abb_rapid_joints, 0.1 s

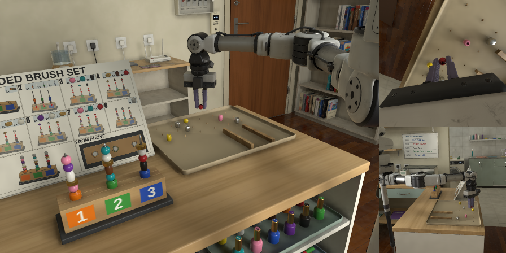R joints 36 94 -92 68 93 -89 77, 878 -19 68, 1 -2 -100, -70 -72 0, 18. Torso joints 649. Base. Camera -18 516 426, 81 -44 -39, -49 -87 -3
MoveAbsJ [35.5,93.8,-92.2,68.3,93.1,-89.3,77.1], vmax, fine, tool0;
g_MoveTo 17.7;
Set_torso [649.1];
Set_base [0.0,0.0,0.0];

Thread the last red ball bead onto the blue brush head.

MoveAbsJ [37.2,94.9,-90.3,78.5,93.9,-91.2,84.6], vmax, fine, tool0;
g_MoveTo 12.7;
Set_base [-0.1,0.1,0.0];
